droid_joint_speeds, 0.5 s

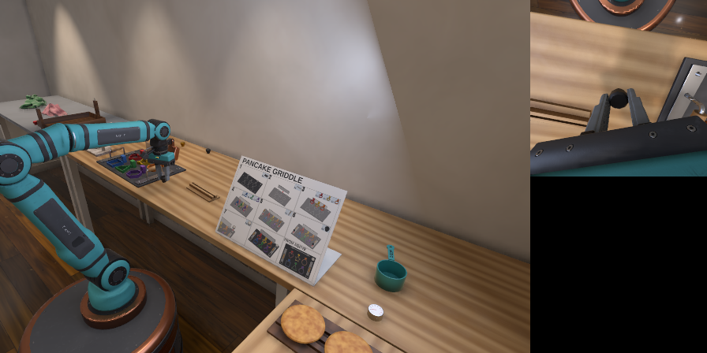R joints -3 -25 125 0 81 -15, 396 18 68, 0 -1 -100, -31 95 0, 28. Base. Camera -375 -1085 695, 74 52 -43, 58 -81 3

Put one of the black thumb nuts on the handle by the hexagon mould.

[-0.15, -0.01, -0.04, 0.00, 0.05, -0.56, 1.00, 0.000, 0.000, 0.000]
